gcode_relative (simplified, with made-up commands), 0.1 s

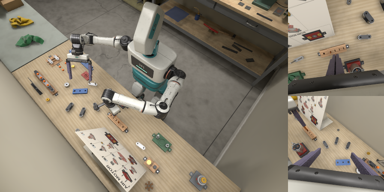R 481 -272 222, 47 34 -82, 58 -81 0, 128. L 496 57 132, 0 0 -100, -17 -98 0, 2. Base. Camera 700 456 1151, -38 -29 -88, -65 76 3

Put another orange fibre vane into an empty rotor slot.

T2 G91 G1 X-9.0 Y-6.1 Z12.5 A0.0 B-0.1 C-7.3 S0.4
